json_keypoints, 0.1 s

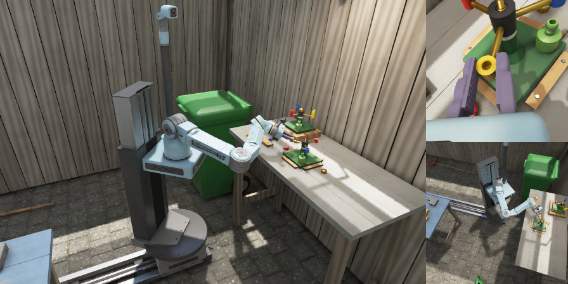R 661 185 111, 95 -5 -31, -6 -100 -1, 20. Base. Camera 656 -1247 832, -26 84 -48, 96 30 0
{"arm": {"points": [547.3, 191.8, 148.2, 662.3, 205.4, 111.0, 660.0, 165.1, 110.8]}, "base": [0.0, 0.0, 0.000]}

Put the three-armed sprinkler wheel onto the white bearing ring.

{"arm": {"points": [547.7, 192.1, 149.2, 662.8, 210.7, 111.0, 659.8, 160.2, 110.9]}}
